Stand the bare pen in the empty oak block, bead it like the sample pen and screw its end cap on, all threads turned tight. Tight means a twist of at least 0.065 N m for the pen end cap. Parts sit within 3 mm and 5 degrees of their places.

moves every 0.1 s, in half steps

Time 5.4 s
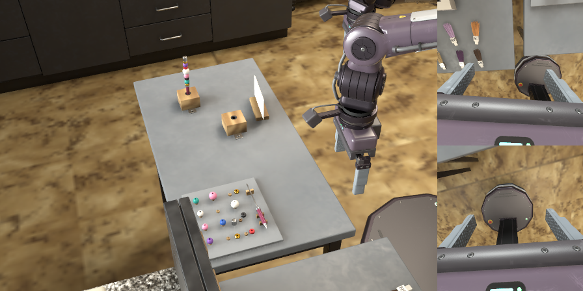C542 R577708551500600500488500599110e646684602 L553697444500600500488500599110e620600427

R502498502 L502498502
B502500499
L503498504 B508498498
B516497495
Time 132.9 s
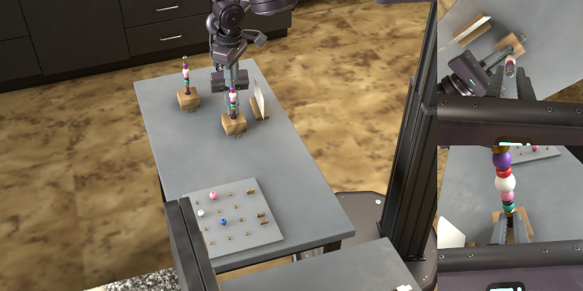C542 R497753561509550414401500490009e545664627 L497725562500600500463500407019e520624499

L504498499500396500500
L504500497500396500500
L502500498498396500500
L502498498498396500500e505512503
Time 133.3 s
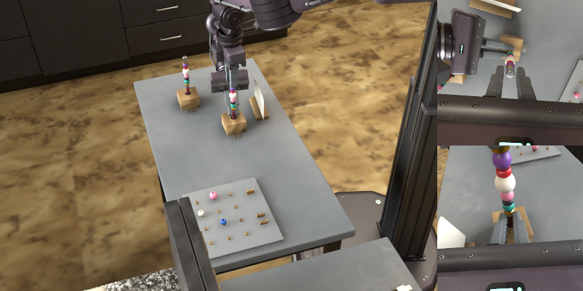C542 R497753561509550414401500490009e545664627 L497726562500600500541500409019e522631498

L504498499500396502500e500502502
L502498500500396502500e499496504
L502498500500394500500
L502498500500396500500e501502504
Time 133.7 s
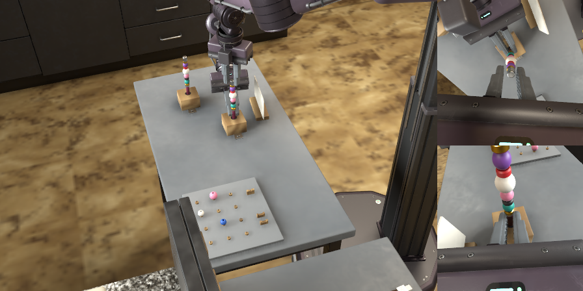C542 R497753561509550414401500490009e544663627 L497725562500600500595500468019e522632498

L504500497500396500500e499496504
L502498498500396500500e500498502
L504498497502396500500e500500500
L504498497500396500500e500500502
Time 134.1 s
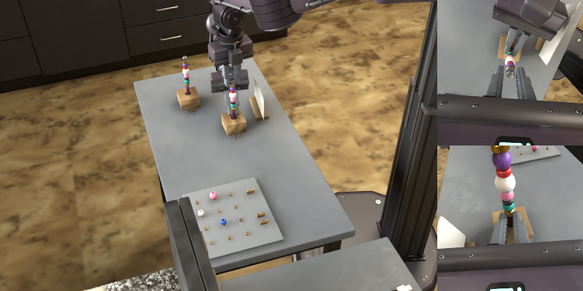C542 R497753561509550414401500490009e544664627 L497726562500600500589500545019e522631497

L502498500500416500500e499500506
L502498500500458500500
L502498500500488500500
hold
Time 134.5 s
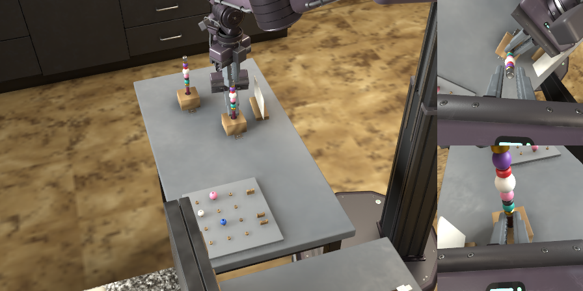C542 R497753561509550414401500490009e545664627 L497725562500600500572500569019e522631498

L504498497500502500481
hold
hold
hold
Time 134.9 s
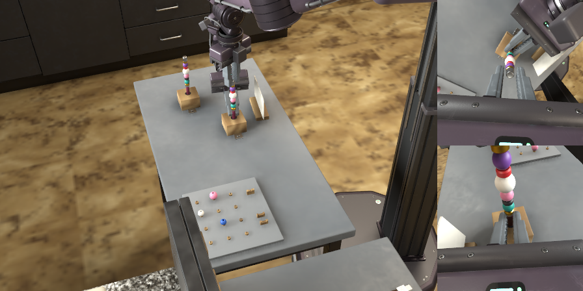C542 R497753561509550414401500490009e545664627 L497725562500600500573500569013e522631498

hold
hold
L502500498500520502500
L502500498500562502500
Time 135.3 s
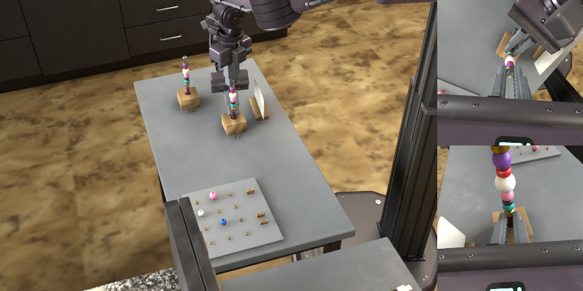C542 R497753561509550414401500490009e545664627 L497725562500600500581500558011e522631497

L502500498500592500500
L502500500500602500500e492468513
L502500498500604500500
L502500498500606500500
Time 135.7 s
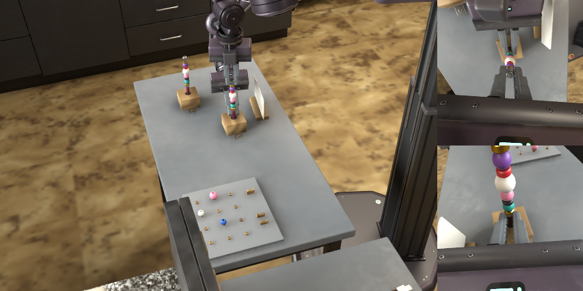C542 R497753561509550414401501490009e544663626 L497725562500600500599500484011e520625499

L502500498500606502500
L502500498500606502500
L502500498498604502500e495468521
L502500498498604502500
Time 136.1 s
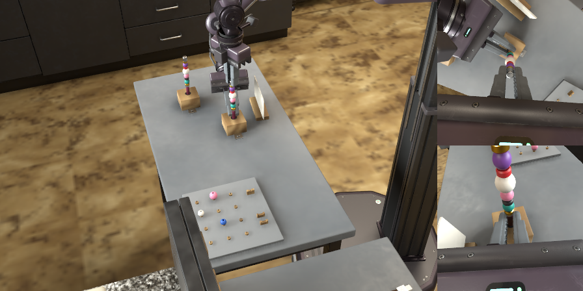C542 R497753561509550414401500490009e544664626 L497725562500600500556500417011e519618502

L502500500500604500500
L502500498500604500500e500464524
L502500498500606500500
L502500500500606500500
